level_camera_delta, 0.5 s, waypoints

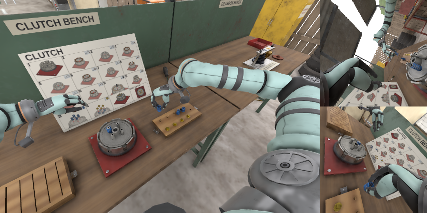R 18 406 400, 0 100 0, -95 0 31, 10, tips 13 28 104, 20 52 105, 5 51 105. L -260 355 338, 42 70 58, -71 65 -27, 5, tips 13 -27 105, 13 -52 106, 6 -37 62. Base. Head -29 41. Camera 550, 3 71 70, 100 -5 0

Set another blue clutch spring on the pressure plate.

R370476409500500500490t501511497i499495499m500495498 L500500500500500500501t500500500i500500500m500500500 B500500500
